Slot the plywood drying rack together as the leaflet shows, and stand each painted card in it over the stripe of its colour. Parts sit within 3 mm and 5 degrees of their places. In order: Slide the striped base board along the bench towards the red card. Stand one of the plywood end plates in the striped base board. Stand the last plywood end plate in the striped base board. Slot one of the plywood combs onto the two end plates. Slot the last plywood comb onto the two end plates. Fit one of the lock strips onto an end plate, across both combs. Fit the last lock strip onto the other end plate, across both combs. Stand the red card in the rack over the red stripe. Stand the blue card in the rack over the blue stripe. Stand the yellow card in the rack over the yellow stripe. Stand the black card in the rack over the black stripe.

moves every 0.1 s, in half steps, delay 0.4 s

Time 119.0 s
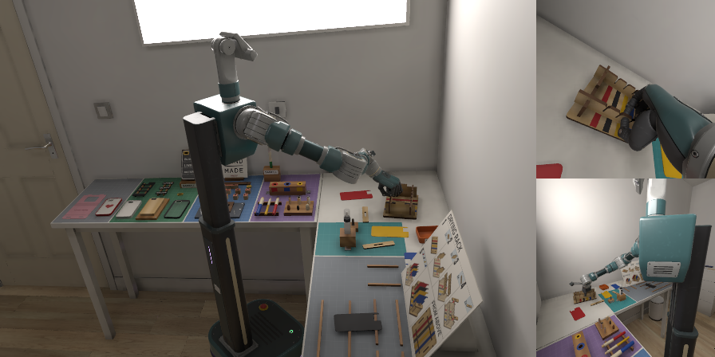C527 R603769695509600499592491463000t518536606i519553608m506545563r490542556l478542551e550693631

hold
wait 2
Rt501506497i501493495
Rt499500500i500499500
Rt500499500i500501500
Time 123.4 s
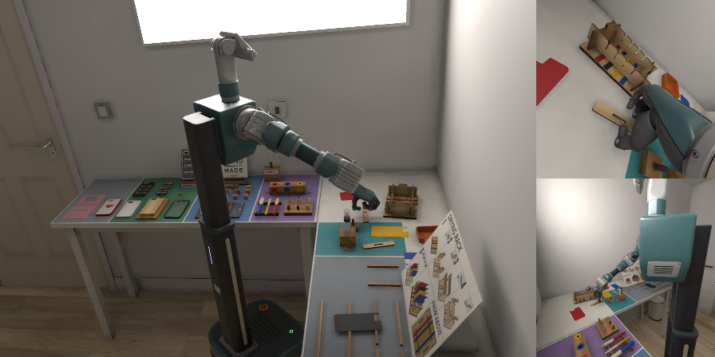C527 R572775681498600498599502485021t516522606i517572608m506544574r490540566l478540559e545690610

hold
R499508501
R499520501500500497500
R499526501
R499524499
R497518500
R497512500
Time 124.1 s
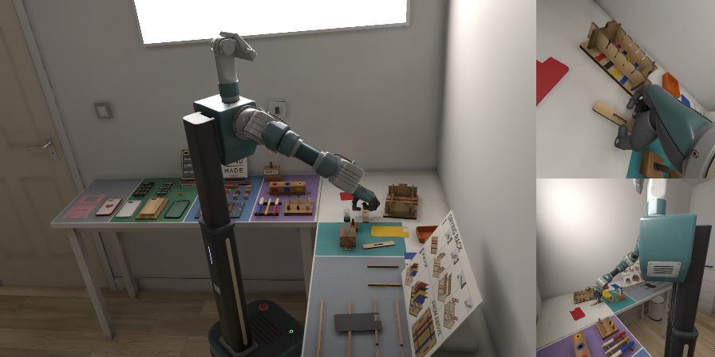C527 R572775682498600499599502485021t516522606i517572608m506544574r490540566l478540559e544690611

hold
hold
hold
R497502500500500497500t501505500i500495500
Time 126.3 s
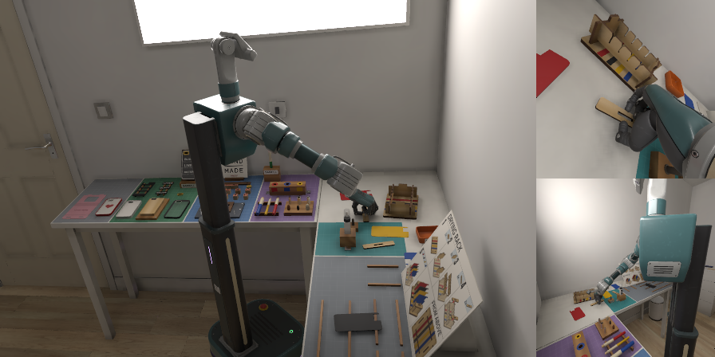C527 R572780682501600499599498485010t518529607i520563608m507544569r491540561l479540555e543693612

R499494499
hold
Rm500501499r500501499l500501499
hold
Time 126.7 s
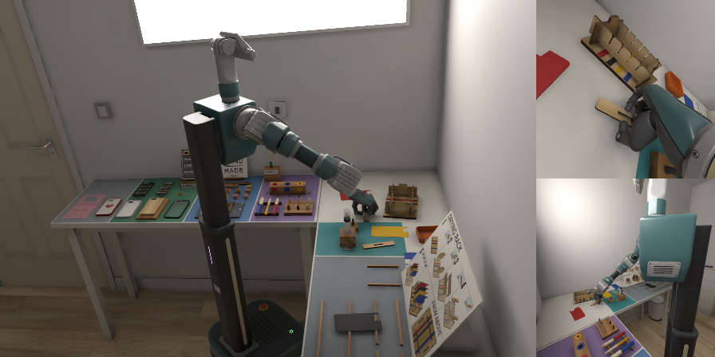C527 R572780682501600499599498485009t518529607i519563608m507544565r491540558l479541553e543693612

hold
R499476501499496501500r500502499
R504450498499492501500
R520420497496476504500e514442467
R534404493495460509500e514424456
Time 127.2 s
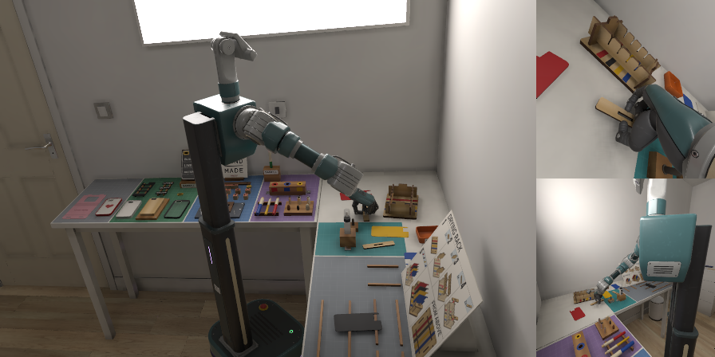C527 R572779682501600499599498485010t518529607i519563608m507545563r490541557l478542551e543693612

R544396492492450512500e510418452
R545406493493448513500
R548426493493444513500
R551450493492440514500
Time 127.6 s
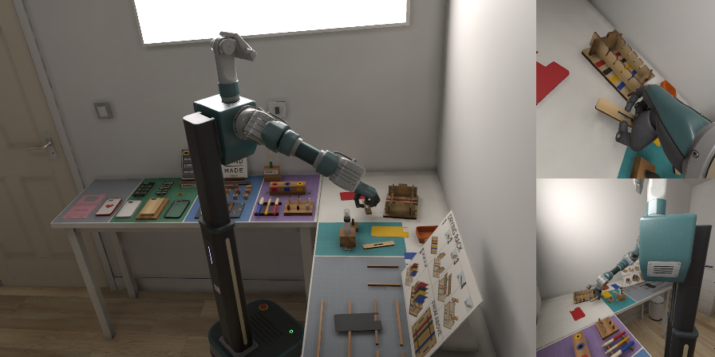C527 R575768681499600496600501497010t518529607i519563608m507545563r490543556l478542551e545687608

R555472491489436514500
R556490493491434516500
R558504491492432514500
R558512491492432514500
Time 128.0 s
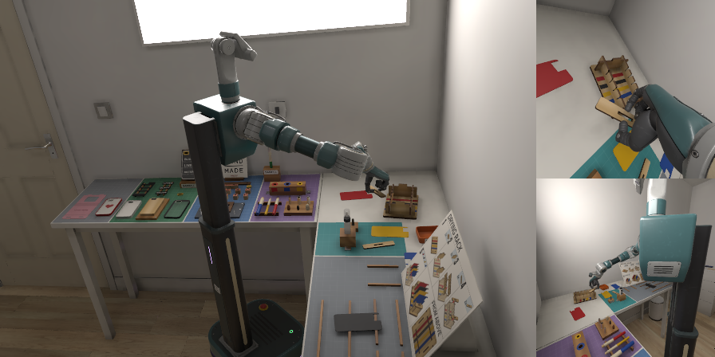C527 R585751679492599490594511533010t518529607i519563608m507545563r490543556l478542551e546673600

R555520491492432514500
R551528493491436513500
R538536495493450510500
R523536496497468506500
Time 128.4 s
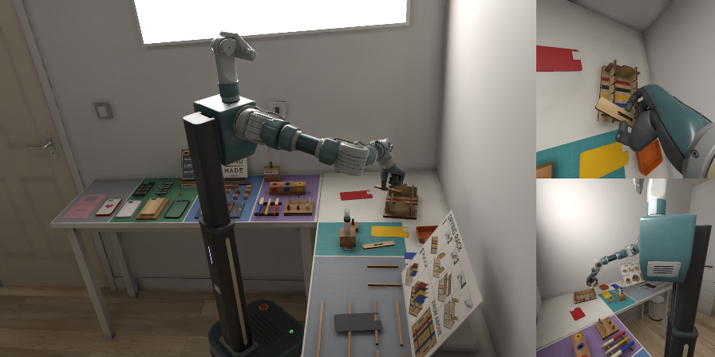C527 R597750677488597478567524570010t518529607i519563608m507545563r490543556l478542551e548669601

R507524496499484501500
R499508499
R496500502
hold
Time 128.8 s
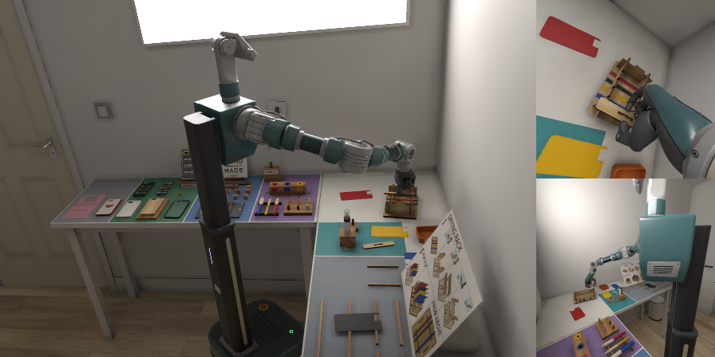C527 R607756675489594469533533588010t518529607i519563608m507545563r490543556l478542551e552673612

Rt502514493
hold
R496498499
hold
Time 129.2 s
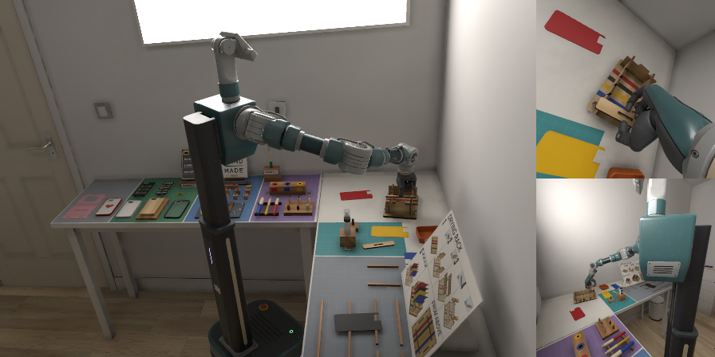C527 R608758675490594468529534590010t518529607i519563608m507545563r490543556l478542551e552675615

hold
hold
R497502500
R499506501499500501500
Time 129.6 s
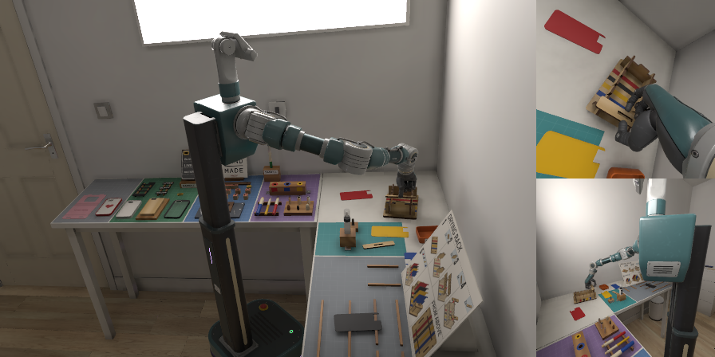C527 R608758674490594468529534590010t519529607i519563608m507545563r490543556l478542551e552676615

R497512503497502503500
R496516502496502504500e506502520
R496516502497502503500e505504518
R497510500
R496506499
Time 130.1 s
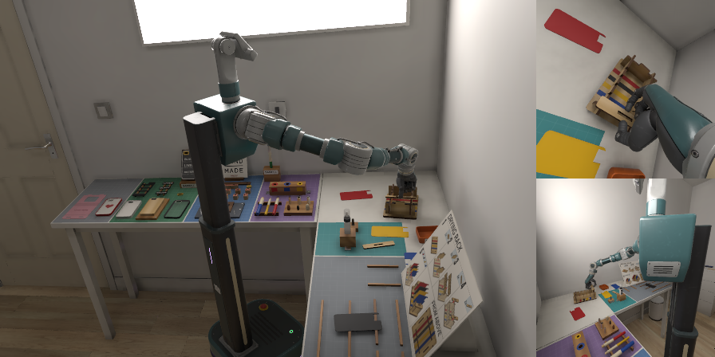C527 R608759674490594467529534590010t519529607i519563608m507545563r490543556l478542551e552676615

R496504499
R497502497
hold
hold
